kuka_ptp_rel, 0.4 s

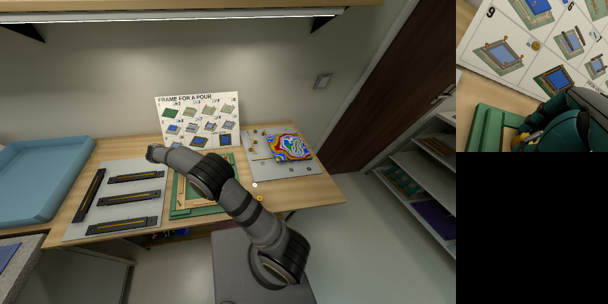R joints -47 48 -3 72 -43 57 100, 523 308 46, 4 -1 -100, 85 -52 4, 12, tips 12 25 105, 18 49 106, 4 50 105. Torso joints 585. Base. Head -9 49. Camera 17 148 654, 65 -10 -75, -15 -99 0

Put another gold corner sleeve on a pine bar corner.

PTP_REL {A1 0.28, A2 -1.55, A3 0.29, A4 -0.12, A5 0.30, A6 0.92, A7 -1.73}
GRIP(22.2)
SET_thumb({thumb_x -0.2, thumb_y -7.0, thumb_z 0.4})
SET_index({index_x 0.1, index_y 7.9, index_z 0.3})
SET_middle({middle_x -0.1, middle_y 6.6, middle_z 0.4})
